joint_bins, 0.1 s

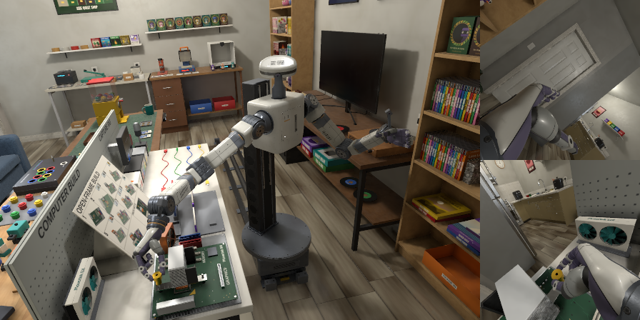R joints -10 70 45 46 59 -38 56, 372 -952 77, 78 -11 -62, -14 -99 0, 9, tips 14 30 124, 15 64 126, 6 45 63, -10 43 56, -22 42 51. L joints 36 16 -17 99 87 -35 43, 621 32 250, -2 -98 17, -98 -1 -19, 96, tips 15 12 123, 21 -106 124, 4 -106 125, -13 -107 122, -28 -104 102. Torso joints 580. Base. Camera 1047 -1182 740, -68 60 -43, 69 72 -8

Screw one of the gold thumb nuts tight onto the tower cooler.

130 129 126 126 129 129 127 0 128 128 128 128 128 128 128 128 128 128 128 128 128 128 128 128 128 128 128 128 128 128 255 128 128 128 128 128 128 128 128 128 128 128 128 128 128 128 128 128 128 128
